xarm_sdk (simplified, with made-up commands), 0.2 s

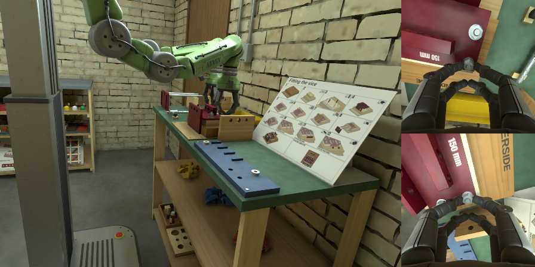R 556 -100 954, 0 0 -100, 96 -27 0, 16, tips 19 -16 147, 18 16 147, -18 8 144, -18 -7 144. L 578 80 954, 0 0 -100, -19 98 0, 16, tips 18 16 147, 18 -16 147, -18 -7 144, -18 7 144. Base. Camera 92 -975 1153, 37 88 -29, 93 -36 8
right.set_servo_cartesian([555.9, -100.5, 954.3, 180.0, 0.1, 74.4])
right.set_gripper_position(106)
right.move_thumb(18.7, -16.1, 147.2)
right.move_index(18.4, 15.6, 147.1)
right.move_middle(-18.4, 7.8, 144.3)
right.move_ring(-18.4, -6.9, 143.9)
left.set_servo_cartesian([578.5, 80.0, 953.7, 180.0, 0.2, -169.1])
left.set_gripper_position(105)
left.move_thumb(18.5, 15.9, 146.9)
left.move_index(18.4, -15.7, 147.1)
left.move_middle(-18.4, -7.3, 143.8)
left.move_ring(-18.4, 7.2, 144.1)
base.move(0.0, 0.0, 0.0)

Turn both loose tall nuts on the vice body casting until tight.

right.set_servo_cartesian([564.2, -100.4, 953.5, 180.0, 0.1, 102.9])
right.set_gripper_position(131)
right.move_thumb(18.4, -17.6, 146.2)
right.move_index(18.4, 18.6, 147.1)
right.move_middle(-18.4, 10.8, 144.3)
right.move_ring(-18.4, -9.9, 143.9)
left.set_servo_cartesian([574.2, 87.8, 952.0, 180.0, 0.1, -140.6])
left.set_gripper_position(130)
left.move_thumb(18.3, 17.3, 146.8)
left.move_index(18.4, -18.7, 147.1)
left.move_middle(-18.4, -8.8, 143.8)
left.move_ring(-18.4, 10.2, 144.1)
base.move(0.0, 0.1, 0.0)
